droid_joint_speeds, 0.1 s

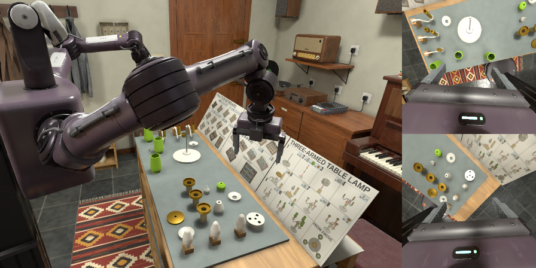R joints 147 53 -138 89 -79 32 87, 528 -363 372, 18 11 -98, 53 -85 0, 110. L joints 146 53 -137 89 -79 32 87, 528 362 371, 18 -11 -98, -53 -85 0, 110. Torso joints 759. Base. Camera 34 -782 714, 52 75 -41, 82 -57 1

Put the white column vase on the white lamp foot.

[0.01, 0.00, 0.00, 0.01, 0.00, 0.00, 0.01, 0.00, 0.01, 0.01, 0.00, 0.00, 0.00, 0.00, -0.01, 0.00, -0.001, 0.001, 0.016, -0.01]
